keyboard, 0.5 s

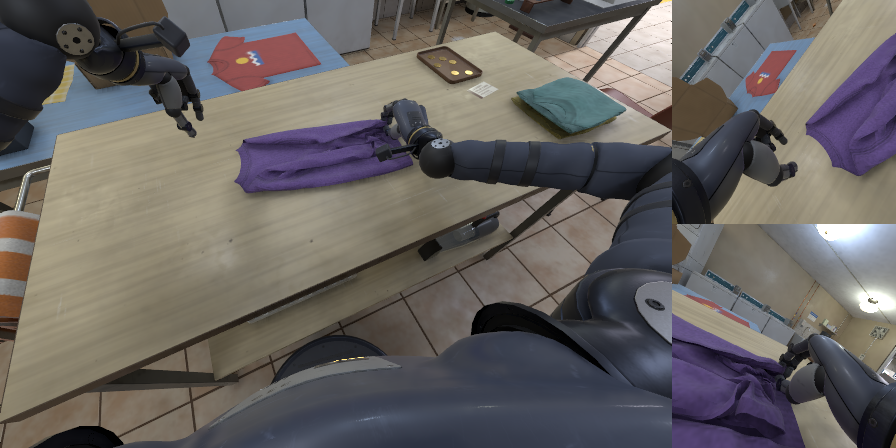R 131 412 554, -22 74 63, -7 -66 75, 4, tips 16 40 122, 23 62 124, 6 58 123, -10 40 63, -21 40 56. L -263 294 408, 0 100 0, -2 0 -100, 18, tips 15 -24 125, 15 -70 126, 7 -44 75, -10 -40 66, -22 -39 60. Base. Head -15 58. Camera 1296, 0 85 53, 100 0 0

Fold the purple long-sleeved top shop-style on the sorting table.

R> z4 thumb -2 -6 2 index 0 1 1 middle 1 1 1 ring -1 1 -3 little 0 1 -1
